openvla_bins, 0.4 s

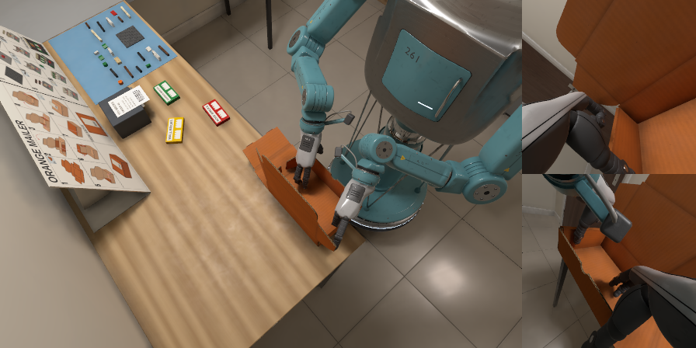R 148 -17 957, 23 40 89, -47 84 -26, 96, tips 15 -13 123, 22 106 124, -2 96 129. L 199 136 843, -7 72 69, 46 -59 66, 73, tips 14 13 122, 21 -43 63, 4 -106 125. Base. Camera 892, -6 -44 -89

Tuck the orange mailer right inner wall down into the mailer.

128 126 126 127 129 127 255 128 128 128 128 128 128 133 137 124 128 128 128 127 126 130 192 128 128 128 128 128 129 128 128 128 128 128 128
